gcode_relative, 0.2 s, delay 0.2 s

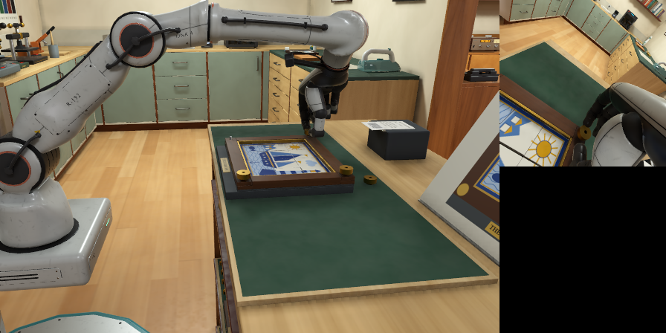R 715 119 52, 1 0 -100, 0 100 0, 18, tips 24 40 154, 24 98 158, 8 62 106, -14 57 94, -31 56 84. Base. Camera 426 -856 346, 12 93 -36, 99 -13 1

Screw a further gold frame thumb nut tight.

G91 G1 X-7.1 Y29.9 Z0.4 A0.0 B0.0 C0.0 S14.9
M100 (index) 0.5 -1.4 -1.5
M100 (base) 0.1 -0.4 0.0
